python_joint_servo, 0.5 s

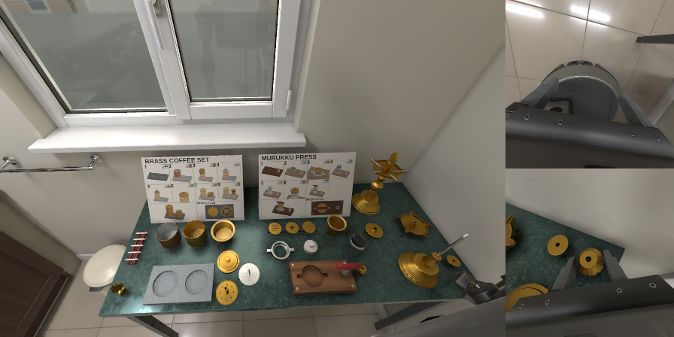R joints 26 70 -122 60 18 -33 -18, 209 -830 822, 33 -64 -69, -89 -46 0, 48. L joints -17 10 -27 25 1 0 -73, 15 312 523, 11 -2 -99, 97 -21 11, 110. Torso joints 923. Base. Camera 131 -18 1623, 71 -16 -69, -22 -98 0
right.servo_j([0.453, 1.216, -2.138, 1.048, 0.317, -0.570, -0.318])
right.gripper.move(0.048)
left.servo_j([-0.293, 0.176, -0.476, 0.444, 0.016, 0.005, -1.281])
left.gripper.move(0.110)
torso.move(0.923)
base.move(0.000, 0.000, 0.000)

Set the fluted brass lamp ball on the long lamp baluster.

right.servo_j([0.495, 1.290, -2.139, 1.172, 0.335, -0.608, -0.388])
right.gripper.move(0.036)
left.servo_j([-0.288, 0.174, -0.476, 0.430, 0.014, 0.014, -1.281])
